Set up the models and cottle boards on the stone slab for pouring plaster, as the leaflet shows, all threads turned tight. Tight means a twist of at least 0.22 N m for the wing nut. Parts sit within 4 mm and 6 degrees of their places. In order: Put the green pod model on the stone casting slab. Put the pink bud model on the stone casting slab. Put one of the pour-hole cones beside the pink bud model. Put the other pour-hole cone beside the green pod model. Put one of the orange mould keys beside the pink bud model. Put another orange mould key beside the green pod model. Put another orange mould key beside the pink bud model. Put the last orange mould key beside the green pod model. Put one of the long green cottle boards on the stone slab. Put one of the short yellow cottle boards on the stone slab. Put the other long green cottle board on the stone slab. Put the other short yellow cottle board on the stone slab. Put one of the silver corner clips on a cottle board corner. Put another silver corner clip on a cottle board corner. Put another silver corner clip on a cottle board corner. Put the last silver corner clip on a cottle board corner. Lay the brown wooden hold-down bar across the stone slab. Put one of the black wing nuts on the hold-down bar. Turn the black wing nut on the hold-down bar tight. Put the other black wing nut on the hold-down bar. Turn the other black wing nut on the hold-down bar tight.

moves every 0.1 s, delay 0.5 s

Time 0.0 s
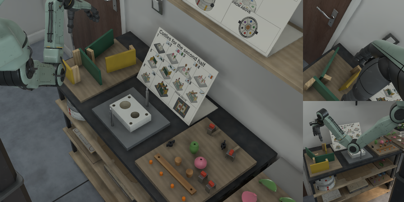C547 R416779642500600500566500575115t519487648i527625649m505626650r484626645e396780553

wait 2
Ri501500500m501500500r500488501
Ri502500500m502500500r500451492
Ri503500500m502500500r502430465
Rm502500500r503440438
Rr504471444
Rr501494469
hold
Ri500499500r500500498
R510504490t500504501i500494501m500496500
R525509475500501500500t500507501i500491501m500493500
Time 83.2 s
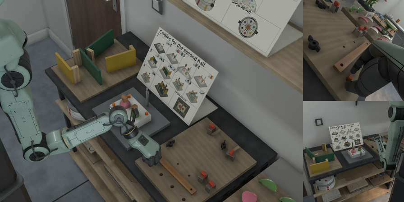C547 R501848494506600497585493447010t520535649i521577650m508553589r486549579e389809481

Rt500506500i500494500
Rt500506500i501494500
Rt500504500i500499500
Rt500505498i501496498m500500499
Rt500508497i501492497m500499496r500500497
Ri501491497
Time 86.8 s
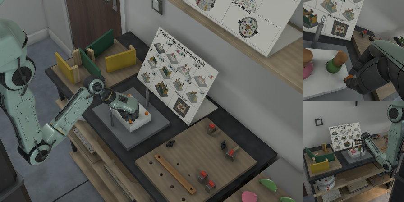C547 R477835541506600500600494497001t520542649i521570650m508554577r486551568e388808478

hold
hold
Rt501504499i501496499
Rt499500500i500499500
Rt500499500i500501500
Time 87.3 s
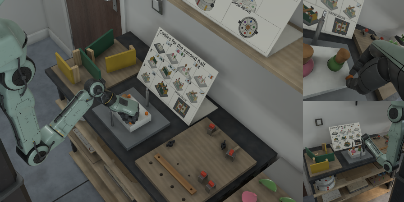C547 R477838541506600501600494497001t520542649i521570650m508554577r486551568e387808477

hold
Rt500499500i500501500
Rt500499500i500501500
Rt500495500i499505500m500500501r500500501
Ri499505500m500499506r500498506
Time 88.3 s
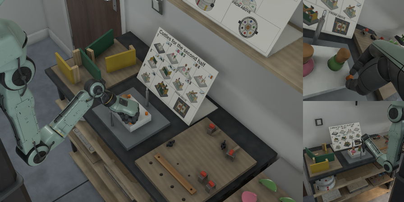C547 R477838541506600501600494497007t519537649i521574650m508553577r486551568e387808477

R500488500m499501502
R500487500m499501502r500500501
hold
R500499500m500501502
hold
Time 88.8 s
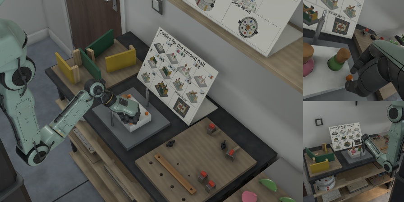C547 R477838541506600501600494497009t519535649i521577651m509550585r486548578e387808477

Rm500501502
Rt500499500i500502500m500501502
Rt500489502i500514502m499502512
Rt500472502i504531502m498517540
Rt500461500i508538500m498543555
Rt500463497i505532497m499567545
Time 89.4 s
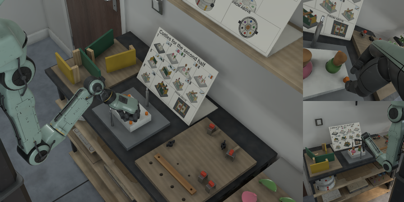C547 R477834541506600501600494497010t519535649i521577651m508552589r486548580e388808478

Rt500476496i507519496m502551520
Rm503532503
Rm502513499
hold
R500493500499497500500t500504501i500498500m500493500
R500480500498492500500t500507501i500495499m500488500
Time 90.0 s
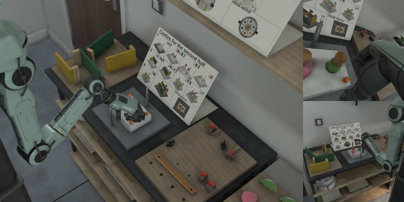C547 R477834541506600501600494497088t519498650i527617651m506592647r486548580e388808478

R499473501498488500500t500510501i500492499m500488500
R497473503498485500500t500511500i500493498m500490500
R494477506497483500500t500511500i500493499m500490500
R491480509497482500500t500511500i500492500m500489500
R488484512497482500500t500511500i500490500m500489500
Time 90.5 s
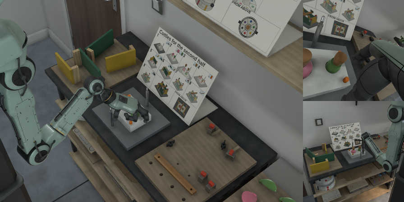C547 R477833541506600500600494499115t519488648i531621651m508624650r486548580e388808478

R486487514497482499500t500511500i500489500m500489500
R486490515497482499500t500511500i500489500m500489500
R485493515498482500500t500510500i500489500m500489500
R485495515498483500500t500510500i500489500m500489500
R485497515498483499500t500509500i500489500m500489500
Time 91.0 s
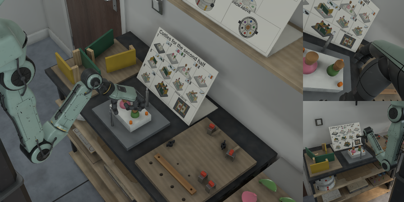C547 R475820543507600497596494528083t519504649i530608650m508604650r486548580e390809481

R484498515498482499500t500509500i500489500m500495500
R484499514498482499500t500510500i500490500m500495500
R485499514498482498500t500509500i500496500m500497500
R485500514498482498500t500504500i500497500m500497500
R485500514499482498500t500499500i501500500m500499500
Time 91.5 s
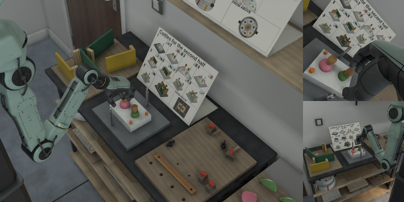C547 R467814551511599494580495560049t519520649i530591650m508587650r486548580e391809482

R486500514499482498500t500503499i500497500m500497499r500500499
R486500514499482498500t500501500i500499500m500499500r501500500
R487500515499483499500t500503500
R488500515499483498500t501505499i500498499m500498499r500500498
R488501515499482498500t500501500i500501500m500501500r499500500
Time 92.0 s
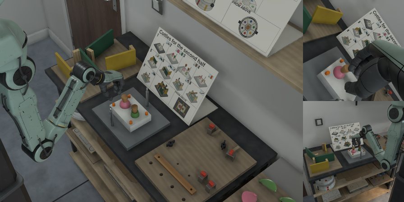C547 R458814559517598494554496584026t519533649i530579650m508579650r486548580e391809482

R488500515500482498500t500499500
R489500515500482498500
R489501514500482498500
R489500515500482498500
R490500515500482497500
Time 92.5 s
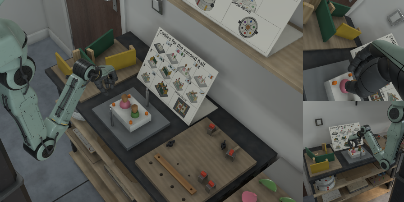C547 R451814568523597498523496597022t520536648i531577650m508577649r487548579e393809484

R491500515501483497500
R491500516501483498500
R491500516501482498500
R491500516501482498500
R491500516501482498500
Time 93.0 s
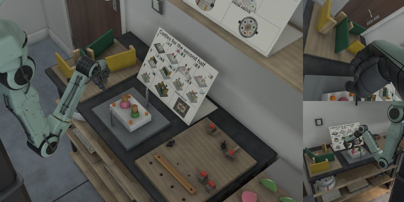C547 R444814577527596506487497599024t520535648i531578650m508578650r486548579e396808488

R492500516501482498500
R493500516502482498500
R493500516502482498500
R493500516502482498500
R493500517502482498500
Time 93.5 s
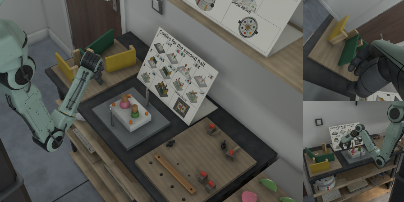C547 R439814586528594517454498589024t520535648i531578650m508578650r486548579e400808494

R494500517502483499500
R494501517502483499500
R494500518503482499500
R494500518503482499500
R495500518502482499500
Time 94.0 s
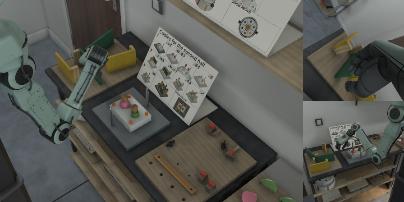C547 R435814595525592529426498567024t520535648i531578650m508578650r486548579e405806502

R495500518502482499500
R494500519503482499500
R494500519503482499500
R495500519503483500500
R495500519504483500500
